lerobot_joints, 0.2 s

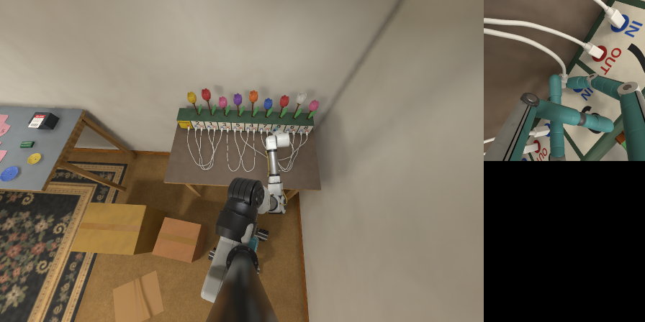R joints -25 6 78 110 22 -68 8, -27 -809 895, 17 -62 -77, 20 -74 64, 39, tips 0 53 154, 7 5 198, 5 -16 191. Torso joints 490. Base. Head -72 66. Camera -11 -67 1991, 13 -38 -92, -95 -31 0
{"j1.pos": -24.9, "j2.pos": 6.2, "j3.pos": 77.7, "j4.pos": 109.7, "j5.pos": 21.9, "j6.pos": -68.1, "j7.pos": 7.7, "grip.pos": 23, "thumb_x.pos": 0.0, "thumb_y.pos": 53.2, "thumb_z.pos": 153.6, "index_x.pos": 6.9, "index_y.pos": 5.1, "index_z.pos": 198.2, "middle_x.pos": 5.0, "middle_y.pos": -15.9, "middle_z.pos": 190.6, "t1.pos": 489.7, "forward.pos": 0.0, "left.pos": 0.0, "turn_left.pos": 0.0, "pan.pos": -72.2, "tilt.pos": 66.0}

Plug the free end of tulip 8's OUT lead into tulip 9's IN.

{"j1.pos": -24.9, "j2.pos": 6.3, "j3.pos": 77.7, "j4.pos": 109.8, "j5.pos": 21.9, "j6.pos": -68.2, "j7.pos": 7.8, "grip.pos": 14, "thumb_x.pos": 0.0, "thumb_y.pos": 53.1, "thumb_z.pos": 153.6, "index_x.pos": 2.9, "index_y.pos": -0.9, "index_z.pos": 196.2, "middle_x.pos": 4.0, "middle_y.pos": -6.9, "middle_z.pos": 193.6, "t1.pos": 489.7, "forward.pos": 0.0, "left.pos": 0.3, "turn_left.pos": 0.0, "pan.pos": -72.2, "tilt.pos": 65.9}
